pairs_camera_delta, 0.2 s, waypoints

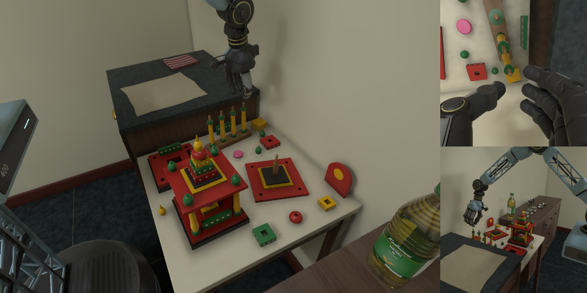R 83 -205 866, 16 62 77, -32 -70 63, 24, tips 0 -25 176, 30 22 178, 0 23 178, -30 23 178. Base. Camera 1364, -7 -77 -63

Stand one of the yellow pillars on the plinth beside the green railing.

position x=+1 y=+7 z=+6 rotation rx=+0.0 ry=+0.2 rz=-0.2 grip=-1 thumb thumb_x=+0 thumb_y=+1 thumb_z=+0 index index_x=+0 index_y=+0 index_z=+0 middle middle_x=+0 middle_y=+0 middle_z=+0 ring ring_x=+0 ring_y=-1 ring_z=+0 | base forward=+1 left=+0 turn_left=+0.0
